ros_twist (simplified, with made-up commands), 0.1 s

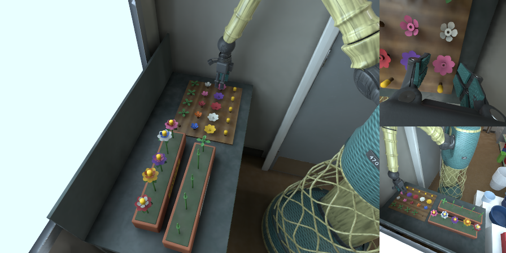R 424 -719 72, 1 0 -100, -61 -79 0, 65. Base. Camera 808 222 912, -13 -62 -78, -97 22 -2

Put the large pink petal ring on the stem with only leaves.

twist: {linear: {x: -0.003, y: 0.001, z: -0.004}, angular: {x: 0.00, y: 0.00, z: 0.00}}
gripper: {position: 0.065}
cmd_vel: {linear: {x: 0.000, y: 0.000}, angular: {z: 0.00}}
